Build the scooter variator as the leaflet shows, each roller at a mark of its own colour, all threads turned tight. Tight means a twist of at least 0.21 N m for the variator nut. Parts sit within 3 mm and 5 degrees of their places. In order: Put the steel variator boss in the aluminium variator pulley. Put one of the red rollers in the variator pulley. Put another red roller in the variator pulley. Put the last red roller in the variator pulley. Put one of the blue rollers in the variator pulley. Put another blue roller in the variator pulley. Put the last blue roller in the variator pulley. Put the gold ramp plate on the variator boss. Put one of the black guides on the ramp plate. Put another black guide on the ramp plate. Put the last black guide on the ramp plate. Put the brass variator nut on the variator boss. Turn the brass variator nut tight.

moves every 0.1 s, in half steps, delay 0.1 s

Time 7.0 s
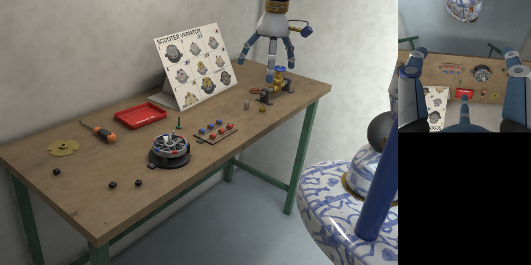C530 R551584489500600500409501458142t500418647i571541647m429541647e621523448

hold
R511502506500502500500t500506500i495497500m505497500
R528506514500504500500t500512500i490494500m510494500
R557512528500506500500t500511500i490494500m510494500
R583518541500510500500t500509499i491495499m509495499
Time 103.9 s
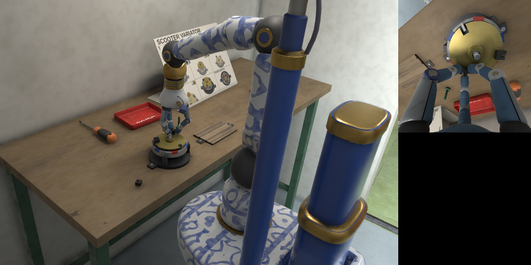C530 R487646506500600500401500516015t500485646i514508646m486508647e545554457

R500500500
hold
Rt500503499i494498498m506497497
Rt500501499i498499499m502499499
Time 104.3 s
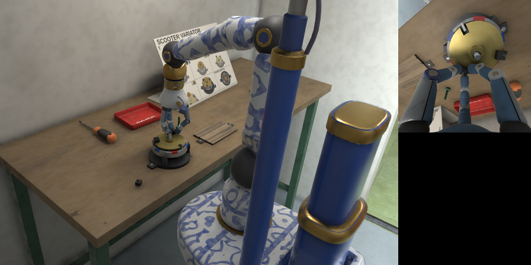C530 R487646506500600500401500516015t500485646i514508646m486508647e545554457

Rt500499500i501500500m499500500
Rt500499500i501501500m499501500
Rt500498500i502501500m499501500
Rt500497500i502501500m498501500
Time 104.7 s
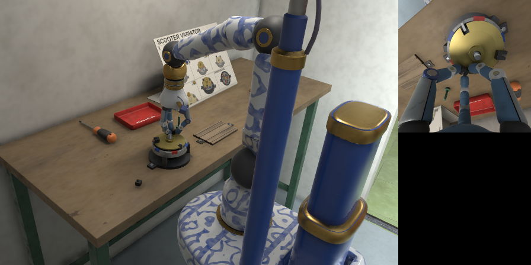C530 R487646506500600500401500516019t500483647i515509647m485509647e545554457

Rt500497500i502501500m498501500
Rm498501500
Rt500498500
Rt500499500
hold
Ri501500500
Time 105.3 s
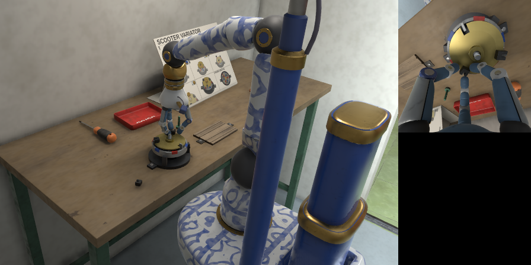C530 R487646506500600500401500516025t500480647i518510647m482510647e545554457

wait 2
R500492500
R500482500
R500478500
R500480500
hold
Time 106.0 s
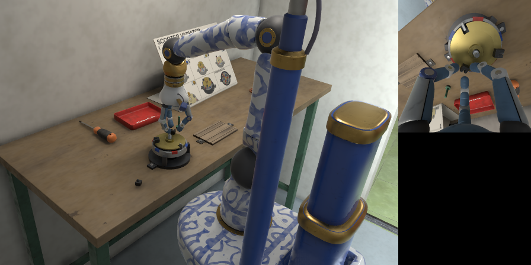C530 R487643506500600500401500516025t500480647i518510647m482510647e548555458

R500496500
hold
Rt500505500i495498500m505497500
hold
Rt500505500i495497500m505497500
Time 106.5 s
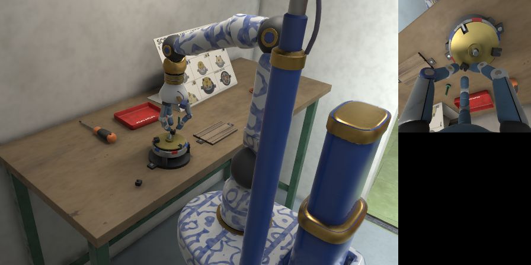C530 R487642506500600500401500516020t500482647i516509647m484509647e548555458

Rt500505500i495497500m505497500
Rt500505500i495497500m505497500
Rt500505500i495497500m505497500
Rt500505500i495497499m506497499
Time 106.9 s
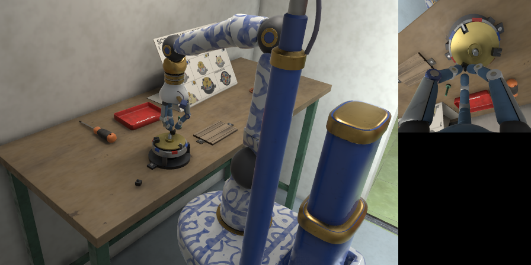C530 R487642506500600500401500516007t500488647i510506647m490506647e548555458

Rt500505500i495497499m506497499
Rt500505500i495497500
Rt500502499i497498498m504498498
R500502500t500505497i494496496m507496496
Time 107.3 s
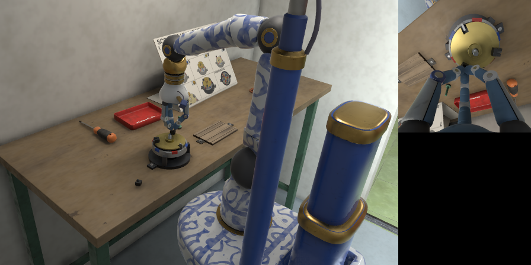C530 R487642506500600500401500516000t500492648i507504648m493504648e548555458

R500506500t500505497i493496496m507495496
R500508500
R500508500t500505498
R500506500i494497497
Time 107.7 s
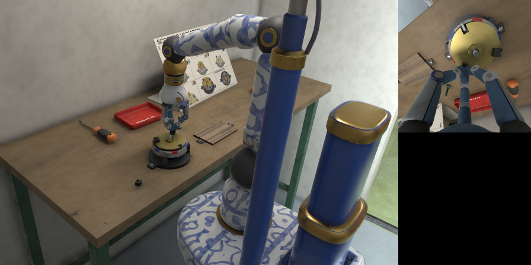C530 R487643506500600500401500516000t500492647i507503647m494504647e547555458

hold
hold
hold
hold
hold
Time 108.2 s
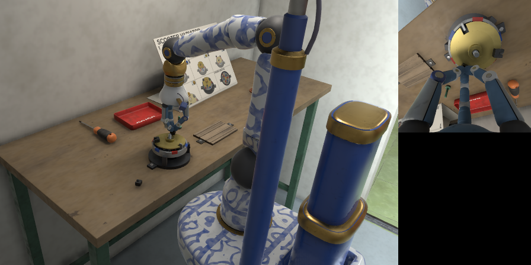C530 R487644506500600500401500516000t500492647i507503647m494503647e547555457

hold
Rm506497497
hold
R500490500t500504498
R500484500i495497497
R500486500t500499499i500500498m501500498
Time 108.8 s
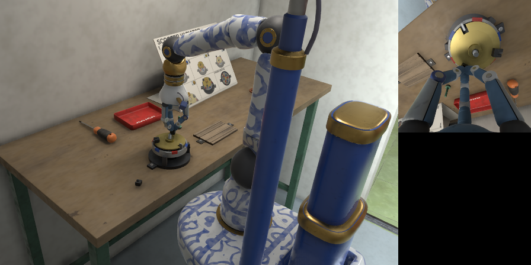C530 R487642506500600500401500516000t500492647i507504647m494504647e548555458

Rt500491499i507504499m493504499
Rt500487500i511507500m488507500
Ri511506500m489507500
Rt500494500i506504500m493504500
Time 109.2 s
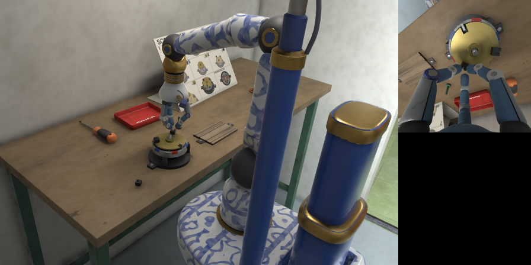C530 R487641506500600500401500516020t500481647i516509646m485509647e548555458

Ri503502500
hold
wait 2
R495486491t500498500i502501500m498501500
R487474476
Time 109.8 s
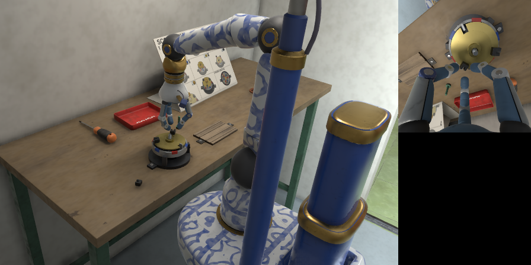C530 R487641506500600500401500516026t500479646i518511646m482511646e549555458

R473478444
R459488414498502500500
R450496392
R445502386
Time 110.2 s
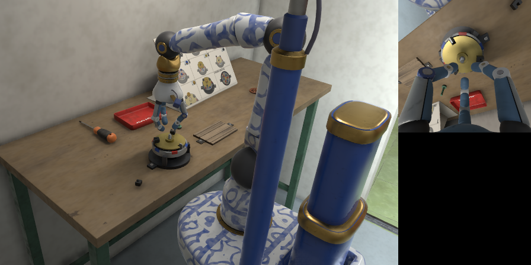C530 R480637493500600500401500517030t500477646i520511646m480512646e551555458

R445514386
R448532390498502500500
R459558412
R470578437
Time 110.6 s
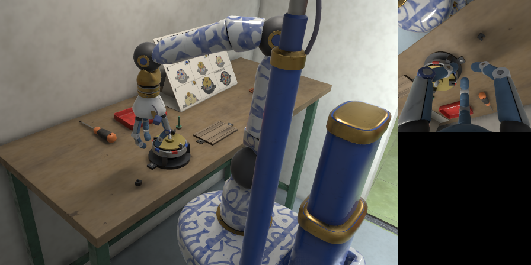C530 R469641470501600501402501517030t500477646i520512646m480512646e543554453

R481572463
R490552481
R497526492
hold
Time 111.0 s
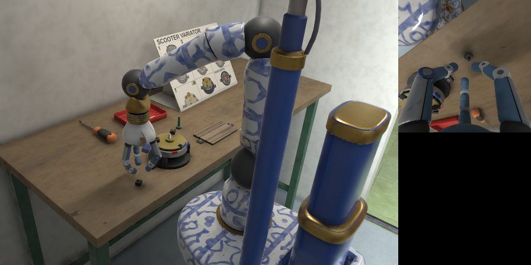C530 R466654463501600500402501518030t500477646i520512646m480512646e536554450

R500502500
hold
R500500500500502500500
R500500498500516500500
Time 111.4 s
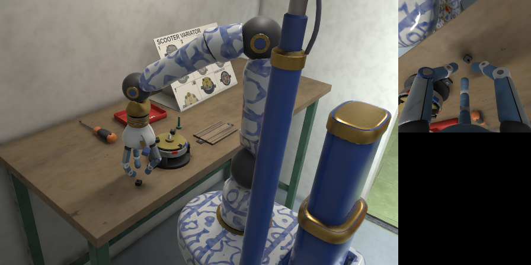C530 R466655463500600500402500518030t500477646i520512646m480512646e536554450

R500500498500534500500
R499502496500560500500
R499502494500582500500
R499502492500596500500
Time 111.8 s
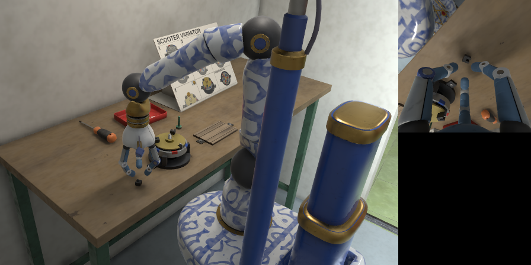C530 R466655462500600500412500548030t500477646i520512646m480512646e536554449

R499502494500602502500
R499502492500602502500
R499502494500602500500
R499502494498596500500
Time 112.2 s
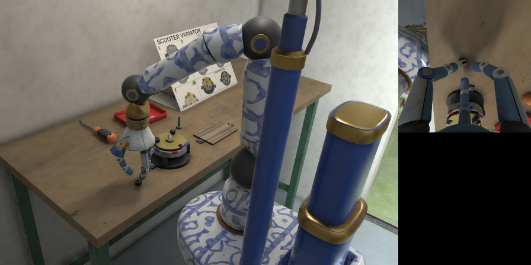C530 R466655460500600500466500594030t500477646i520512646m480512646e536554449

R497504494500588500500
R499510496500564500500
R500520498500538500500
R500528498500516502500
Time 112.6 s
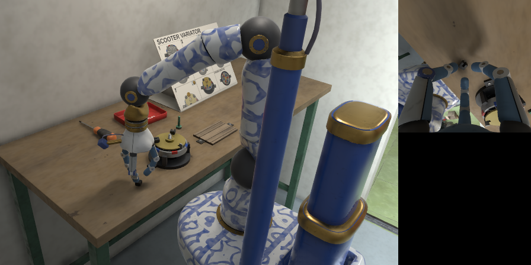C530 R465657459500600500520500598030t500477646i520512646m480512646e534554448

R500528498t500502500i498499500m502499500
R500518500500500500500t500508500i493496500m507496500
Rt500511500i490494500m509494500
Rt500503499i496498499m504498499
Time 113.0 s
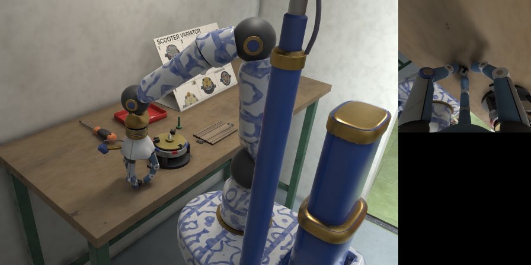C530 R465662459500600500524500597021t500482647i517510647m484510647e532554447

Rt500501500i499500500m501499500
Rt500503498i495498497m505497497
Rt500506498i493496497m508496497
hold
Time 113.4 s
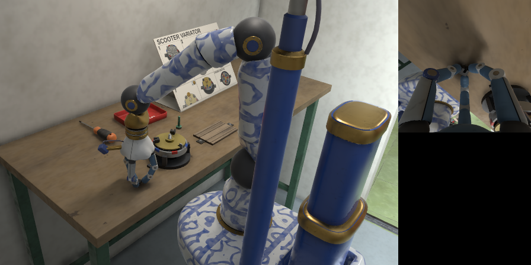C530 R465662459500600500524500597016t500484646i514508646m486508647e532554447

Ri493496497
hold
Rm506496496
R500498500
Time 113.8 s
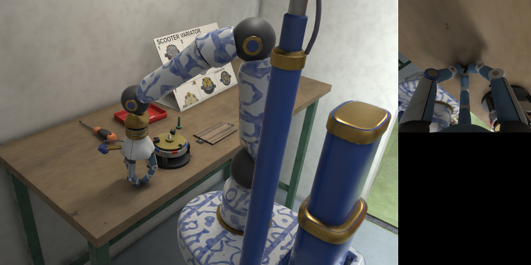C530 R465662459500600500524500597015t500485646i514508646m486508647e532554447

R502480500500498500500
R503454504500490500500
R514422516500462500500
R525404527500430500500
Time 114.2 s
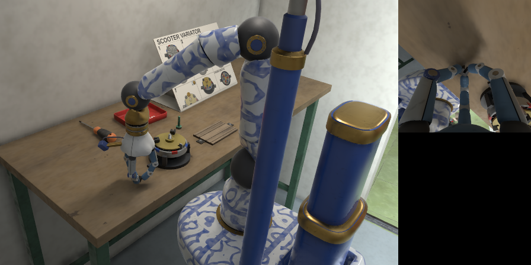C530 R466655460500600500518500598015t500485646i514508646m486507646e538554450

R534408535500408500500
R535428539500398498500i493497497m507498497
R537458541502394498500e546508532
R537482541502394498500e542510536
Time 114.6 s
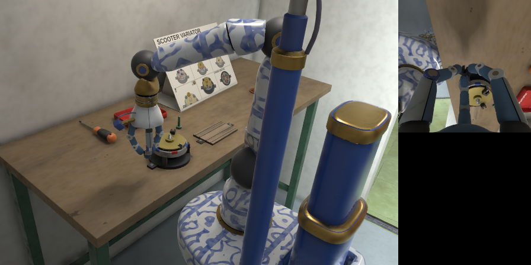C530 R473638467499600500454500589015t500485646i514508646m486508646e552555456

R539496541500394498500e538510535
R537502541502394498500e537512537
R537502541502394498500e539516543
R539502541502394498500e542522552
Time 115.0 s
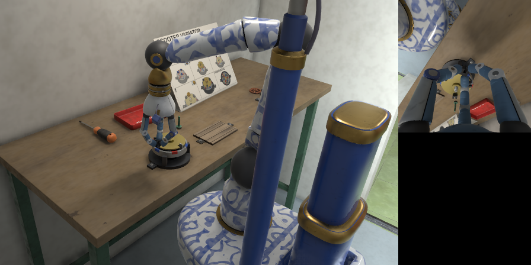C530 R481637476500600500405500532015t500485646i514508646m487508646e560558464

R539502541500394498500e545530558
R537500541500394500500e546536567
R535500539502398500500e543542568
R534504535502406498500e540544566
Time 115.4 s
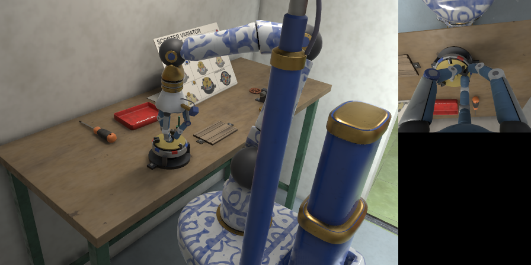C530 R488638484499600499410499457015t500485646i514508646m487508646e570565478

R523520525502434498500e524534548
R510530513500466498500e508518527
R503524504500488500500
R502508500502496500500
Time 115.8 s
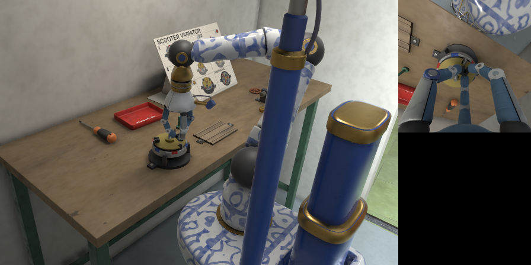C530 R492642489500600500434500425015t500485646i514508646m487508646e573570485

hold
hold
R500506500500504500500
R502512500500506500500
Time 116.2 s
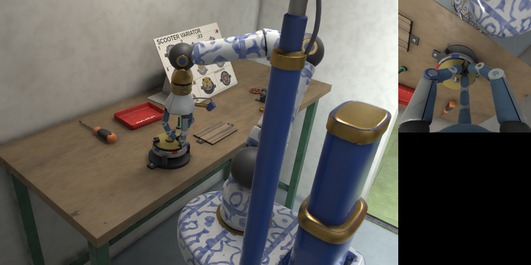C530 R493643489500600500435500424015t500485646i514508646m487508646e573570485

R502514500500506500500
R502512500
R500512500
R502510498i492498496
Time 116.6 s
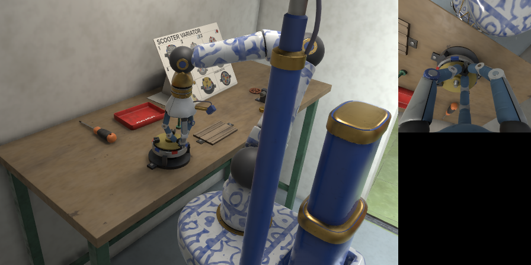C530 R493645489500600500432500427015t500485646i514508646m487508646e573570485

R502506498
hold
hold
Rt500502499i496498499m503498499
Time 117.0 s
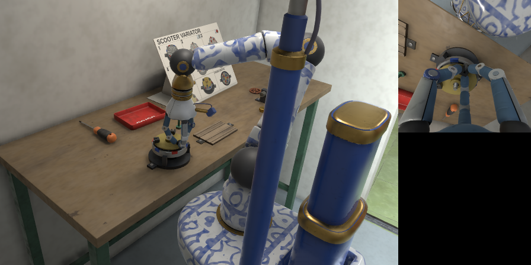C530 R493647489500600500432500426015t500485646i514508646m486508646e573570485

Rt500499500i500499500m501500500
Ri501500500m499501500
Rt500498500i501501500
Rt500498500i502501500m498501500
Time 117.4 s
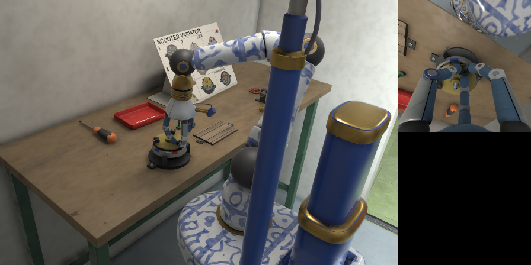C530 R493647489500600500432500426018t500484646i515509647m485509647e573570485

Rt500497500i502502500m498501500
Rt500498500i501501500
Rt500498500i501501500
Rt500498500i501500500
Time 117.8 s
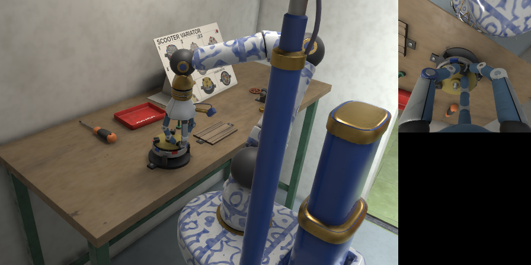C530 R493647489500600500432500426023t500480646i517510647m483510647e573570485

hold
Ri501500500
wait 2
R500476500
R496456503500506500500t500497500i503502500m497502500
R477462519500538500500t500495500i505503500m495503500e475478478
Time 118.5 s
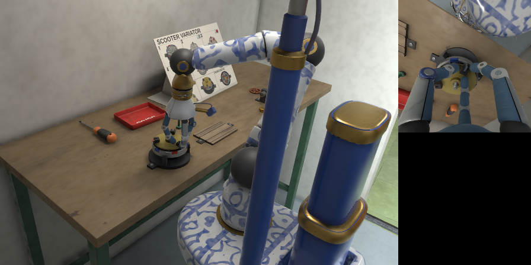C530 R493643489500600500432500427025t500479646i518510647m483510647e574570484

R459482533498566500500e446460465
R457494535500568500500e443460462
R470498526500552500500
R486500514500528500500
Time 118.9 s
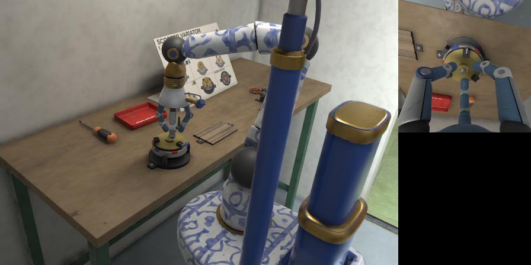C530 R486640495501600500409501459035t500475646i522513647m478513647e563562477

hold
hold
R500500500
R500504500
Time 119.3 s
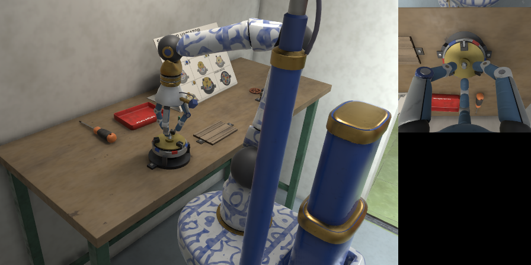C530 R485640496501600500406500467035t500475646i523513647m478513647e562562476

R500520500
R500536500
R500536500
R500528500
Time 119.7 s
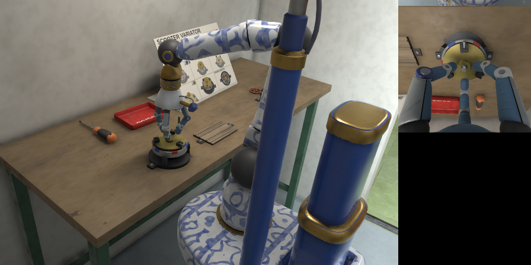C530 R485645496501600500406500467035t500475646i523513647m478513647e560561476

R500516502502504502500
R500506502502508500500
R500502500500506500500
R500502500500504500500
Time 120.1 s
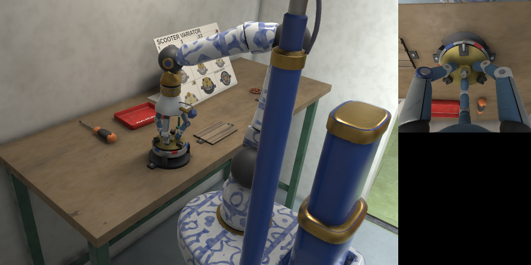C530 R485647496500600500405500470035t500475646i523513646m478513646e559561475

R500500500500500500500
R500500500500494500500e505506511
R500502500500492500500
R502502500500492500500
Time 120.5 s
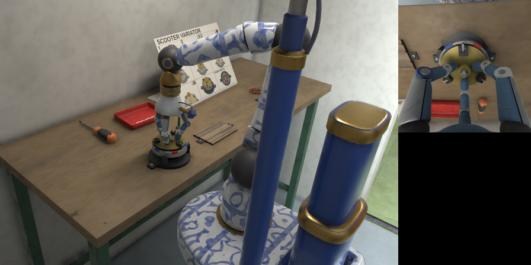C530 R485647496500600500405500468035t500475646i522513646m478513646e560562476

hold
R500500500
R500500500500502500500i500500501
R500502500500506500500
